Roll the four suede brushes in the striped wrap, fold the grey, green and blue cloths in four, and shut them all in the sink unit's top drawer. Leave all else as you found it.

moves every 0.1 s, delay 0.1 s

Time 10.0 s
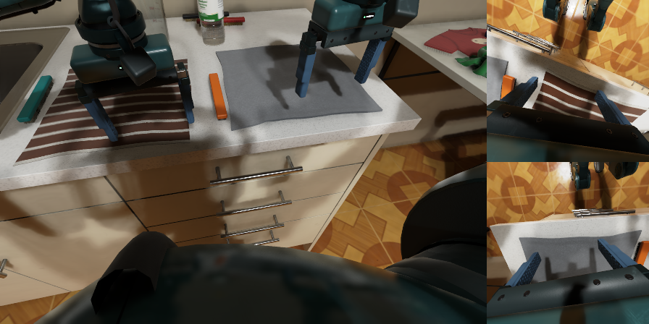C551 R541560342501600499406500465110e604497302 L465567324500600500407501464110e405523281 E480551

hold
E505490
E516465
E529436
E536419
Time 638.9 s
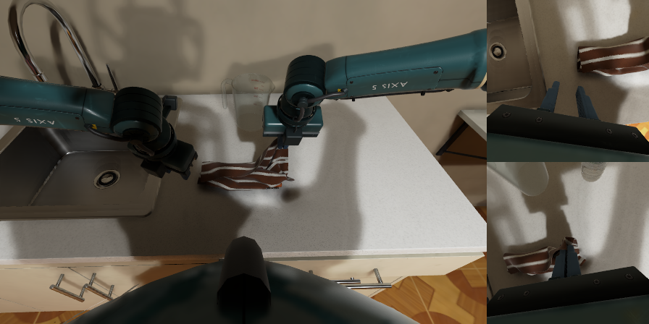C548 R526600355500595533600500500002e592525308 L466604335500594534592513464033e397529298 E500548

R497500511496500500500 L504503492507506503500
R498500509496500500500 L503503493506506502500
R498500508496500500500 L503503493506505502500
R498500507497500500500e492499503 L503502495505504502500
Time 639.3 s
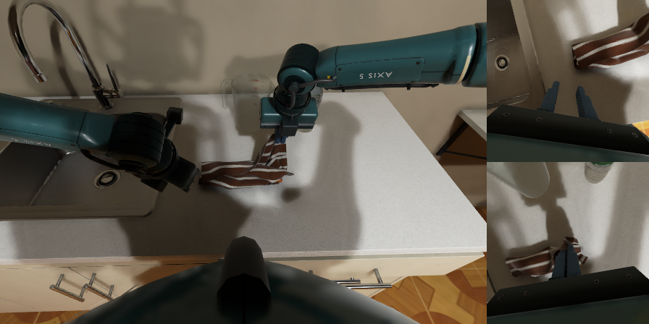C548 R524600359500597526600500500002e588527310 L467605332499590544588521458033e398530299 E500548

R498500506 L503501496503503501500
R499499504499500500500
R500500501 L500500499501500500500
hold
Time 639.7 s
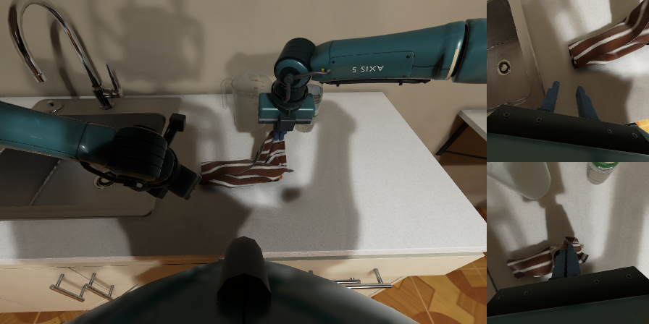C548 R524600361500597524600500500002e586526311 L468605331500588547587523457033e398530299 E500548

hold
hold
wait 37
R500502502501500500500
R500503505
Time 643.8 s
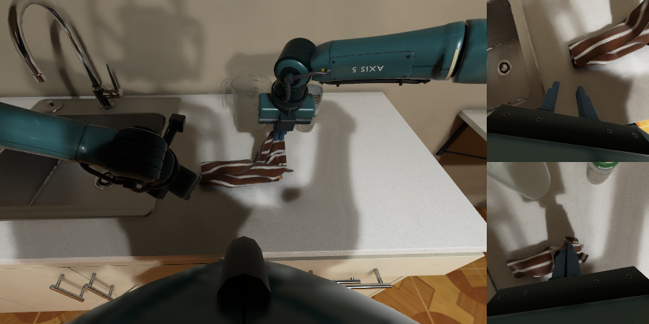C548 R524601361500597525600500500002e587526311 L468605331500588547587523457033e398530299 E500548

R500505508501500500500
R500506509502500500500
R500507510502500500500
R501507511502500500500
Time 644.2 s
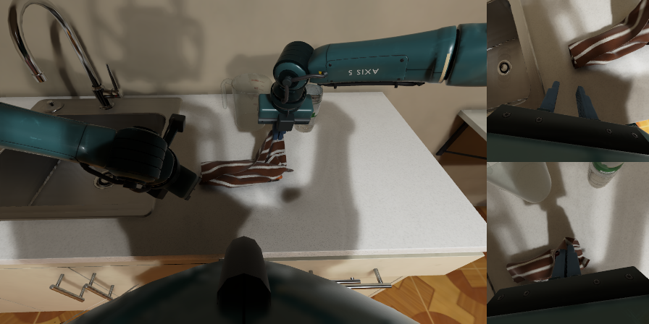C548 R524603365500596526600500500002e585528312 L468605331500588547587523457033e398530299 E500548

R501507510502500500500
R500507510502500500500
R500508509502500500500
R500509509502500500500
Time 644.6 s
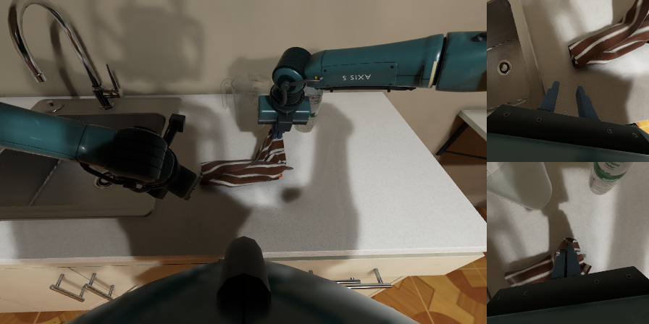C548 R524606369500596529600500500002e583531313 L468605331500588547587523457033e398530299 E500548

R501509509
R502509509502500500500
R501510508
R501511508502500500500
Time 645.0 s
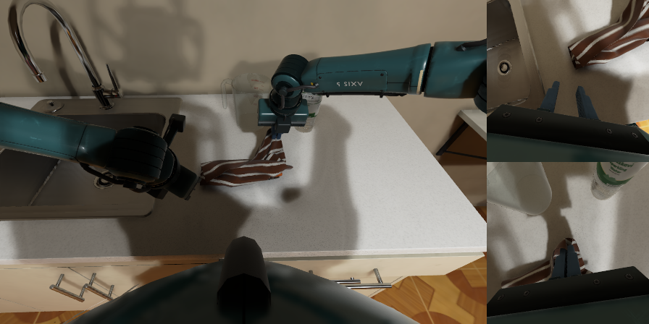C548 R524611374500595531600500500002e582534313 L468605331500588547587523457033e398530299 E500548

R501511508
R501510508501500500500
R502509507502500500500
R502509506
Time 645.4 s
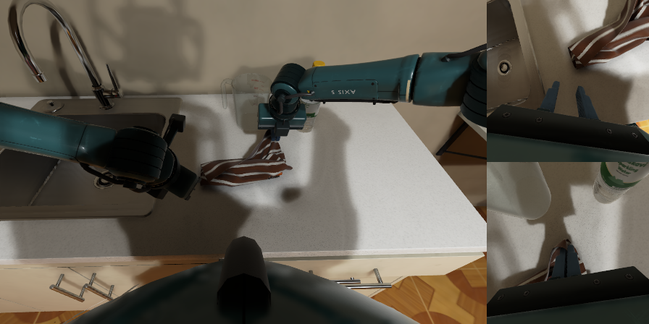C548 R525615377500594533600500500002e580537314 L468605331500588547587523457033e398530299 E500548

R501507505
R500505504
hold
hold
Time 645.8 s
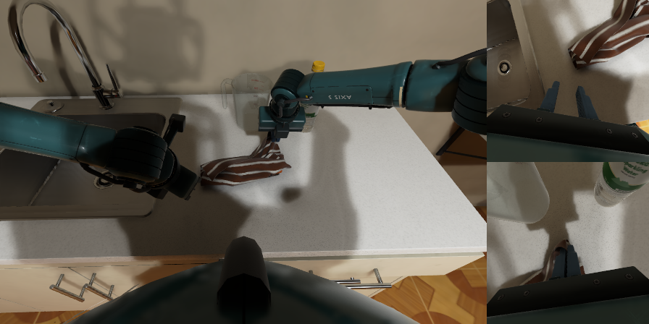C548 R525618379500594534600500500002e579539314 L468605331500588547587523457033e398530299 E500548

hold
R500497498501500500497
R500494496
R501491494
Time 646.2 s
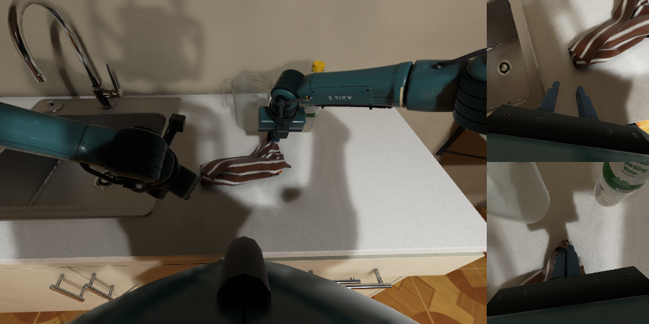C548 R525616378500594535600500500002e580538314 L468605331500588547587523457033e398530299 E500548

R500489493500500500504
R500487492
R500487491501500500500
R500486491
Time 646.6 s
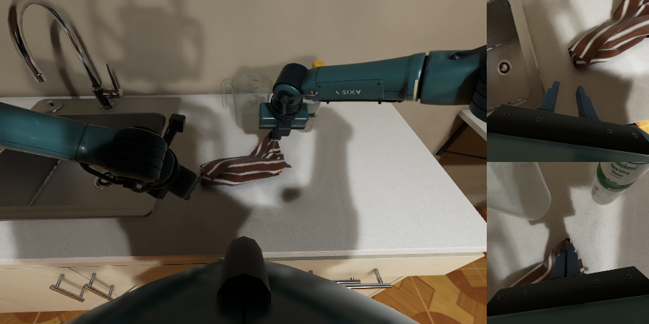C548 R525610374499593536600500500002e583534313 L468605331500588547587523457033e398530299 E500548

R500486490
R500486490501500500500
R500487491e504487497
R500487492501500500500
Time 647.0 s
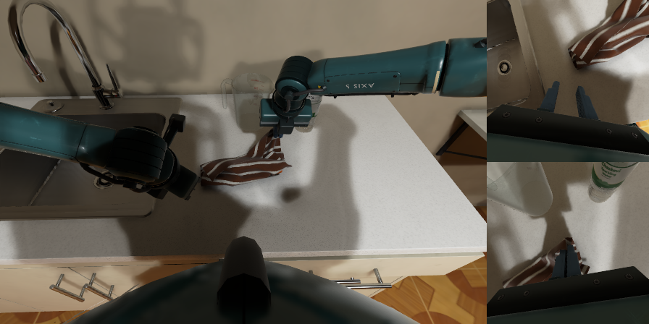C548 R525605370500593537600500500002e586529311 L468605331500588547587523457033e398530299 E500548

R500488492
R500489492501500500500
R500489492
R500488492501500500500
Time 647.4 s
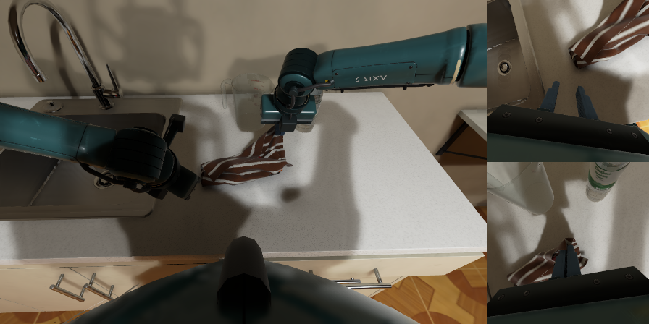C548 R525600366499592538600500501002e588525310 L468605331500588547587523457033e398531299 E500548

R500489492502500500500
R500489492
R500489492501500500500
R500489493501500500500
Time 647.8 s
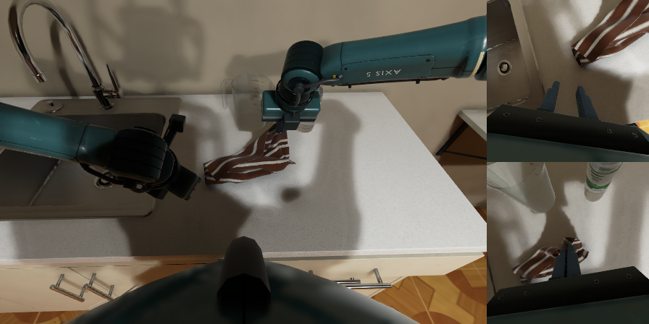C548 R525595363499591541600501500002e591522308 L468605331500588547587523457033e398531299 E500548

R500489493502500499500
R500490493
R499490494501500500500
R499491495501500500500
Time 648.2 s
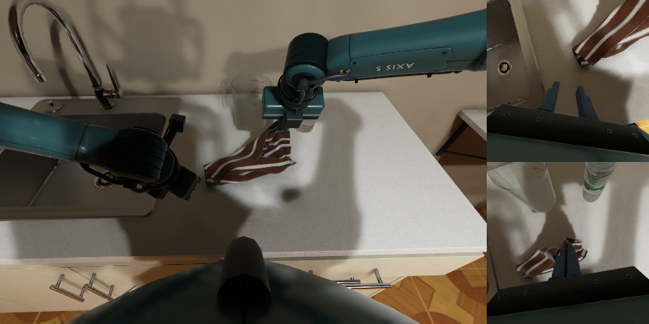C548 R525590360500590543600500501002e592520307 L468605331500588547587523457033e398531299 E500548

R500491496501500500500
R500491496502500500500
R499491496
R499492497501500500500
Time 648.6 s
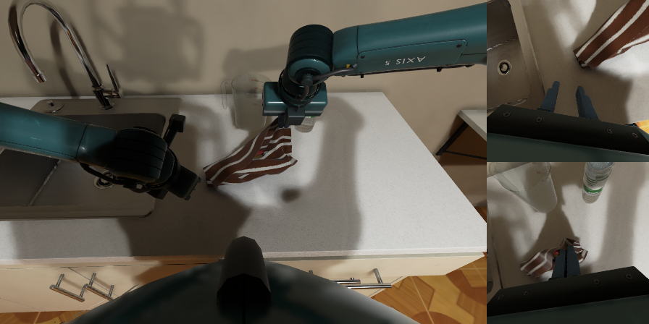C548 R525586358500589545600500501002e593518306 L468605331500588547587523457033e398531299 E500548

R498492497501500500500
R498492497
R499492498501500500500
R499493498
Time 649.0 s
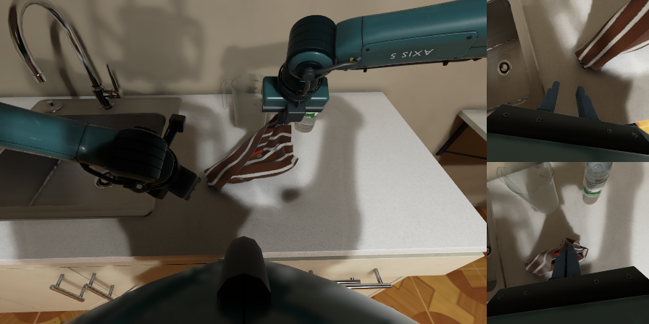C548 R525582357500589546600500501002e593516305 L468605331500588547587523457033e398531299 E500548

R499494498501500500500
R499495499
R499496499
hold
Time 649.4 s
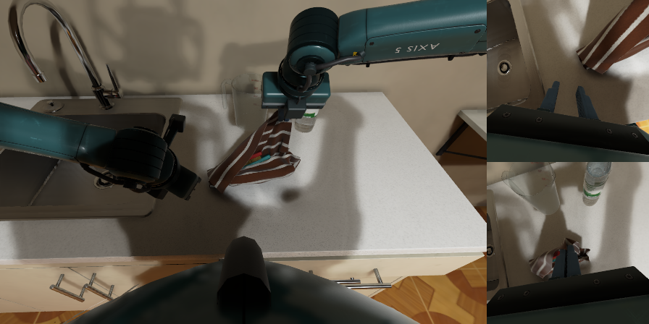C548 R524580356500589547600500500002e593515305 L468605331500588547587523457033e398531299 E500548

hold
hold
hold
hold
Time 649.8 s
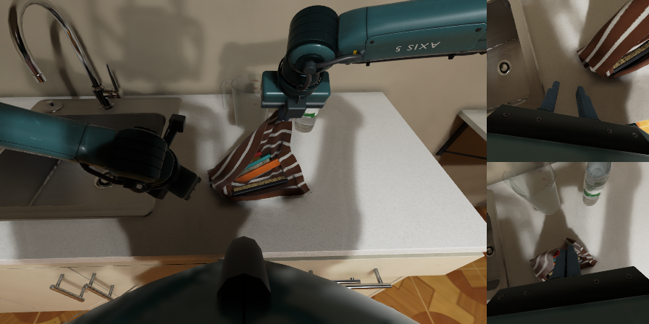C548 R524580356500588547600500501002e593515305 L468605331500588547587523457033e398531299 E500548

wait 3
L507500499503500502500
L516500497507499504500
L523500495510497505500e537503524
L526500495512496505500e546505525
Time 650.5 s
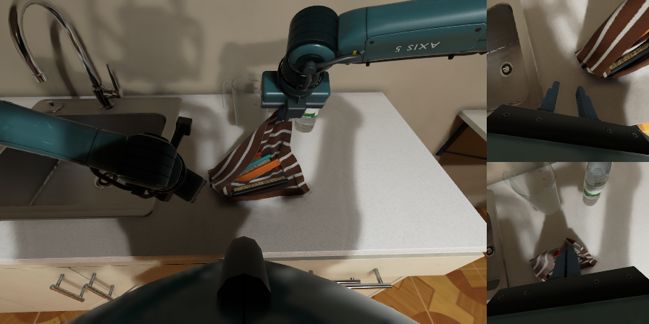C548 R524580356500589547600500500002e593515305 L474605330494583555587532461033e408531306 E500548

Re499497499 L527500495512497506500e551507524
L527500496512497506500e552509520
L524501500511497505500e546508514
L521502503509497504497
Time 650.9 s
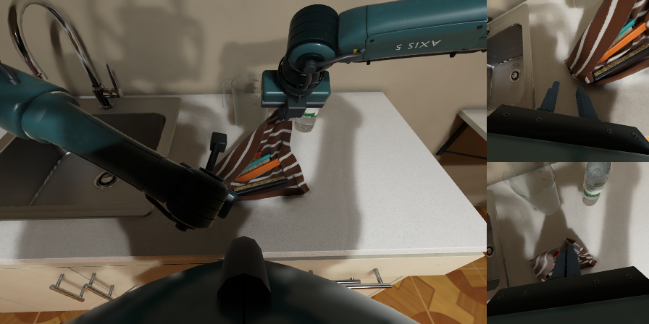C548 R524581356500589547600500500002e593514305 L485606328486573567585544471033e430536314 E500548

L518501505508498504497
L518501507507498503500
L517503509506498503500e531501501
L516504510506499503500e531495500
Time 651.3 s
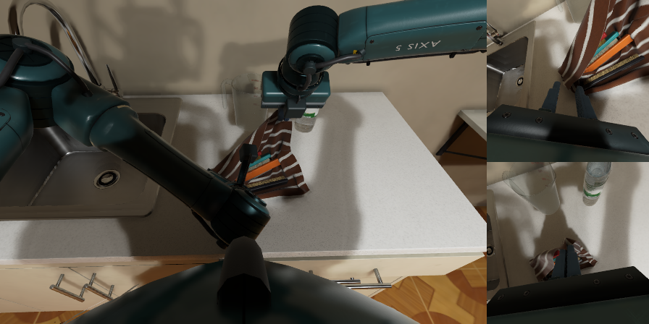C548 R524580356500588547600500501002e593514305 L493606331479564574583551480030e445537316 E500548

L514503510506499503500e527497499
L512503509506499502500
L510504507504499502500
L508502506503499501500
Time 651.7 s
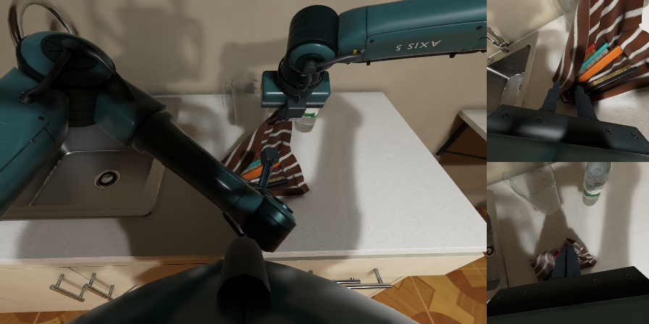C548 R524580356500589547600500500002e593514305 L499608336475556579581557486030e454538316 E500548

hold
hold
hold
L500500500
